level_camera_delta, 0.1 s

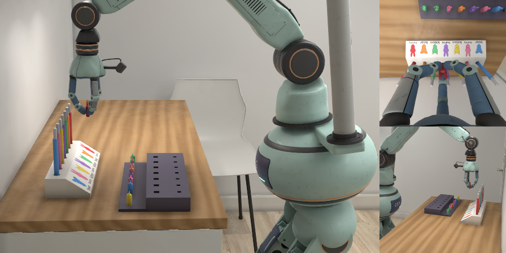R -267 374 1572, 0 100 -1, -44 -1 -90, 5, tips 0 -10 146, 9 5 145, -10 5 146. Base. Camera 558, 0 26 97, 100 -2 0

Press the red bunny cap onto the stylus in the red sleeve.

R473485541501499500495t500514492i483493490m519489487
